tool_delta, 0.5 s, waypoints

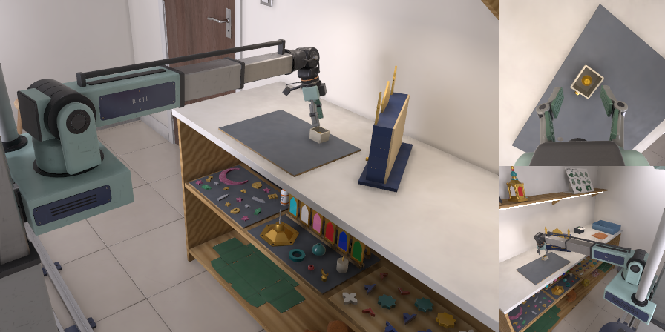R 249 720 1624, 24 97 -8, -29 0 -96, 64. Base. Camera 801, 0 49 87, 100 -1 0

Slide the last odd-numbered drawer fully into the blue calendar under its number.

R490495505476519568500 B500500500
